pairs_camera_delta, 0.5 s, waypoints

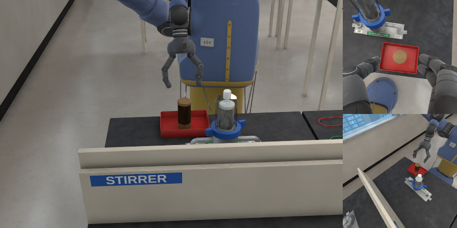R 48 -129 1668, 7 99 8, -99 8 -7, 99, tips 0 -62 177, 15 60 178, -15 60 178. Base. Camera 958, -3 -85 -52

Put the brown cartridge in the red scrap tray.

position x=-4 y=-47 z=+4 rotation rx=+0.3 ry=+0.0 rz=+0.1 grip=+1 thumb thumb_x=+0 thumb_y=+0 thumb_z=+0 index index_x=+0 index_y=+0 index_z=+0 middle middle_x=+0 middle_y=+0 middle_z=+0 | base forward=+0 left=+0 turn_left=+0.0
